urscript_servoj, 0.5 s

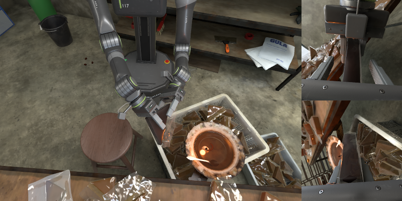R joints 61 -13 42 28 -59 50, 731 141 703, 42 63 -66, -34 -56 -75, 28. L joints 18 4 95 36 -34 -78, 682 153 716, 92 -38 -13, -34 -57 -75, 77. Torso joints 476. Camera 996 133 1324, -52 -5 -85, -7 100 -1
servoj([1.0618, -0.2337, 0.7283, 0.4931, -1.0223, 0.8687]) # right
rq_move(189) # right
servoj([0.3218, 0.0703, 1.6579, 0.6343, -0.5981, -1.3666]) # left
rq_move(77) # left
set_torso([0.476])

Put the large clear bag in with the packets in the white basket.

servoj([1.0606, -0.2334, 0.7328, 0.4934, -1.0252, 0.8699]) # right
rq_move(255) # right
servoj([0.3578, 0.0598, 1.6014, 0.6337, -0.5774, -1.3779]) # left
rq_move(169) # left
